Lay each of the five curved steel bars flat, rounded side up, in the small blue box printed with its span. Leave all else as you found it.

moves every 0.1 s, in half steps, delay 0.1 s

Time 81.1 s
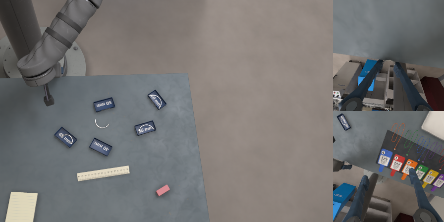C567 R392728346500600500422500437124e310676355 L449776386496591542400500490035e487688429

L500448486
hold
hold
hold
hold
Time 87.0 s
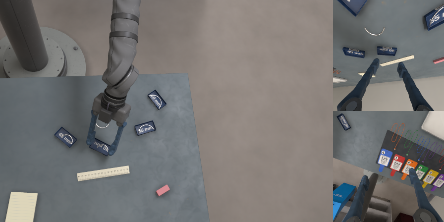C567 R392728346500600500422500437124e310676355 L495764319484582445590489458059e499689436

hold
hold
hold
L502492514506514483460e502472496
L503482530515530466460
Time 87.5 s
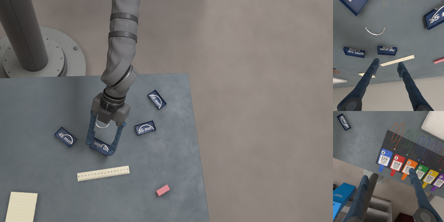C567 R392728346500600500422500437124e310676355 L495764319485582445590489458059e500688435

L503476547526550446460
L504482560534566434500
L505492569544576431500
L506504574550582431460
L506518574557586435476
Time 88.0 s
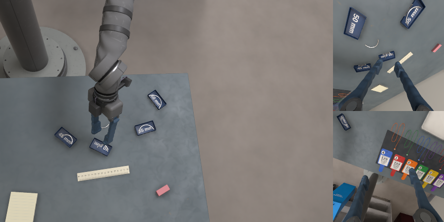C567 R392728346500600500422500437124e310676355 L496761330502594466557471423011e496677432

L506532574560584441500
L507540565559576452500
L504542554551562463500
L502532537536540477500
hold
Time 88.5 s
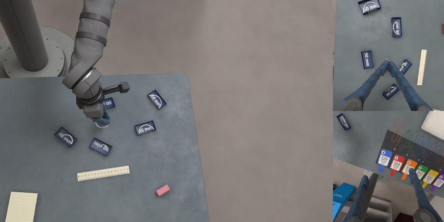C567 R392728346500600500422500437124e310676355 L497768343526596495501494400000e484682426

hold
hold
hold
L490524501500502500500
L483544500
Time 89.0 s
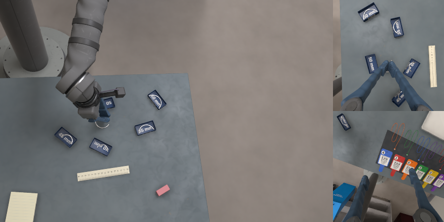C567 R392728346500600500422500437124e310676355 L497769345529596499496500400000e482683425

L482550501
L489540500e480520497
L493522501
L492510500
L482504501
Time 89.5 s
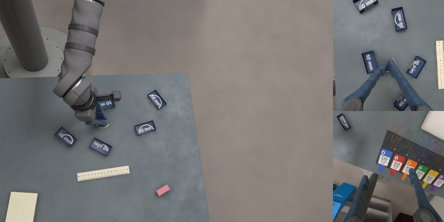C567 R392728346500600500422500437124e310676355 L495776345529596499495500400000e478687425

L470506501
L460506502
L456506503
L450506503e497502500
L450506503e496506498
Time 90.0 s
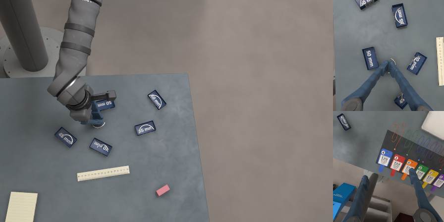C567 R392728346500600500422500437124e310676355 L490776345530595498495500400000e478686424

L460506502
L472502502
L479484501
L487464501500504503500
L503450494504522504500
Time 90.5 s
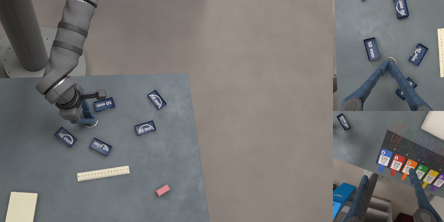C567 R392728346500600500422500437124e310676355 L483776345529596499494500400000e478685424

L509452486505546509500
L513464479510572513500
L518472472510594513500
L521484469508608514500
L519496468502612514500
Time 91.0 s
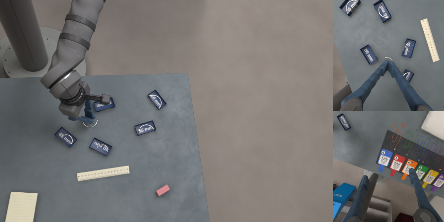C567 R392728346500600500422500437124e310676355 L486767342521598493454503411000e485683427

L522510471501600510500
L516518476500584506500e505522506
L509516483499554501500
hold
hold
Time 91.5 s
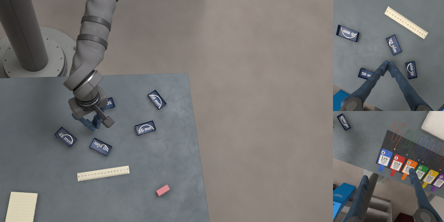C567 R392728346500600500422500437124e310676355 L489769337508599485412500453000e487687428

L501500499500504500500
hold
hold
hold
hold
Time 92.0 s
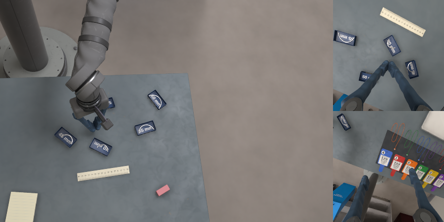C567 R392728346500600500422500437124e310676355 L489769337508599485411500455000e487687428

L500500500500500500515
hold
hold
hold
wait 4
L504520499487488493500
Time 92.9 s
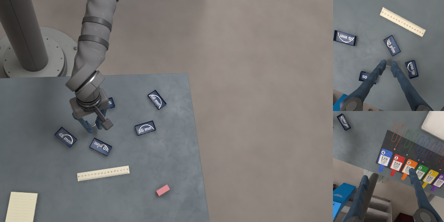C567 R392728346500600500422500437124e310676355 L489769337508599485410500455015e487687428

L507538499478480488500
L506546500478480488500
L501538501
L497522503
L496510507
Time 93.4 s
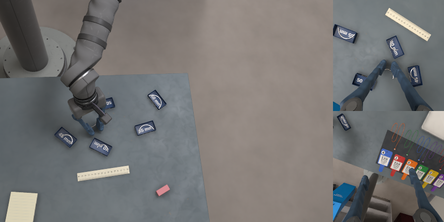C567 R392728346500600500422500437124e310676355 L490776336516596475415500447015e492688431

L491506514
L482506522
L478506529
L475506532
L475506532
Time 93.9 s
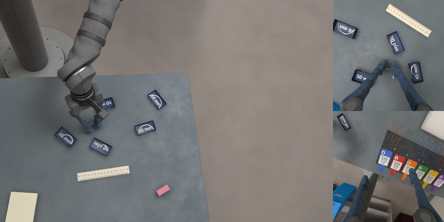C567 R392728346500600500422500437124e310676355 L487776340516595475416500446015e496687433

L474506533
L474506533
L475506532
L475506532e514486506
L478506532
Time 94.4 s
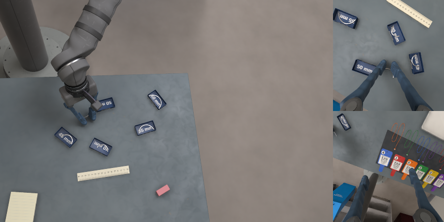C567 R392728346500600500422500437124e310676355 L482776346516595475416500446015e500684435

L475506535
L475506532
L479506525
L485502517
L493486510
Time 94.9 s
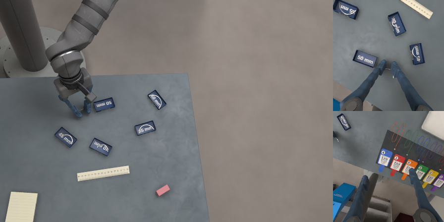C567 R392728346500600500422500437124e310676355 L478776351516595475415500447015e503682437

L496468504504502502500
L496464498510514502500
L492472494520528503500
L489484491529544508500
L486488488538556511500
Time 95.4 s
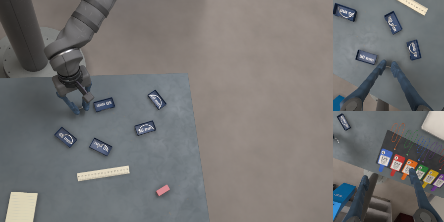C567 R392728346500600500422500437124e310676355 L477771351512598482409503458015e501680435

L485490490536556515500
L485492492531550515500
L489496497519534512500
hold
hold
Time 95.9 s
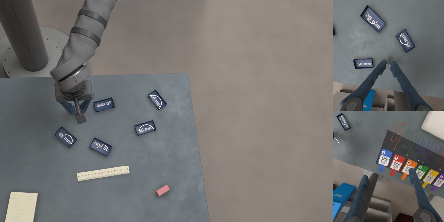C567 R392728346500600500422500437124e310676355 L474770350499600500401499488015e491685430

L500500500
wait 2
L501522499501500499500
L501542499
L500550500
L500540500
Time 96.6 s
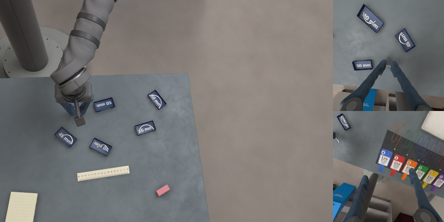C567 R392728346500600500422500437124e310676355 L474774350500600501401500488015e489689429

L500524503
L498510507
L498506518
L496506531
L496506540e542486521
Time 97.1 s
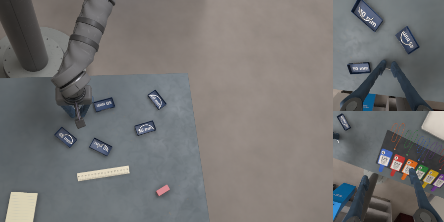C567 R392728346500600500422500437124e310676355 L474777351500600500401500488015e491689430

L495506541
L496506540
L496506542
L496506542
L496506542
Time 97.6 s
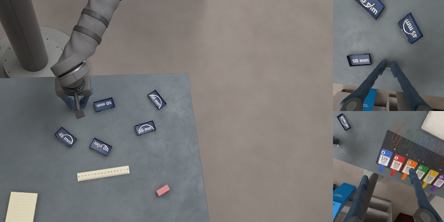C567 R392728346500600500422500437124e310676355 L473777359500600500401500488015e499686435

L495506541
L496506540500500500500
L496506540
L497506538
L498506530
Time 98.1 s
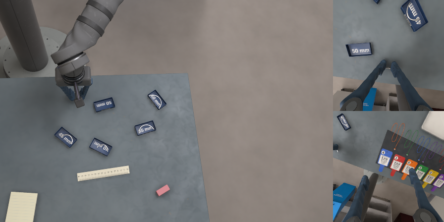C567 R392728346500600500422500437124e310676355 L472777366500600499401500488015e505685439

hold
hold
hold
hold
hold
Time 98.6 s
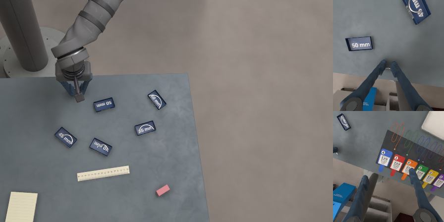C567 R392728346500600500422500437124e310676355 L472777369500600500401500488015e507684440

L500506503500502500500
L495506510500516500500
L492506518500530500500
L489504527500538500500
L492504529501536499500
L495504530501524499500
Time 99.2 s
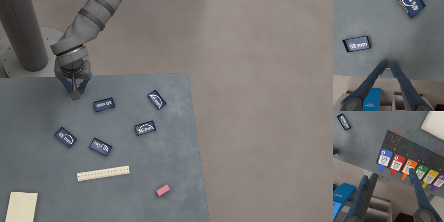C567 R392728346500600500422500437124e310676355 L471777372500600500400500503015e509685442

L501502530
L502502528
L502502528
L502502520
L501500513
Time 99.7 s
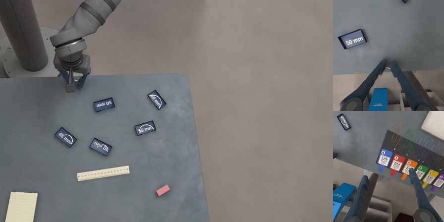C567 R392728346500600500422500437124e310676355 L471777378501600500401501511015e512684445

L501486507
L500472506500498500540
L502470517499488501540
L503480535500476500540
L506492553501466501540
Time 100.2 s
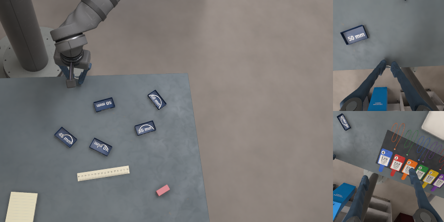C567 R392728346500600500422500437124e310676355 L471773380500600500400500508015e515681447

L504498554501464501540
L505500540500472500522
L502500523500484500500
L500500508
hold
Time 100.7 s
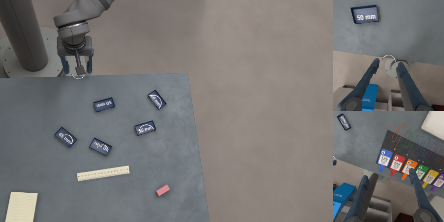C567 R392728346500600500422500437124e310676355 L472773388500600500401500489058e519678451

hold
hold
hold
L501504501516498502500
L501508501528498504500
L500510500541496505500
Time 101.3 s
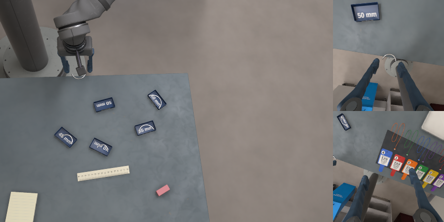C567 R392728346500600500422500437124e310676355 L472773389500600506401500488058e517678449

L499510501544496505500
L499508501547496506500
L499508501545496507500
L497508500545496507500
L496508501542496507500
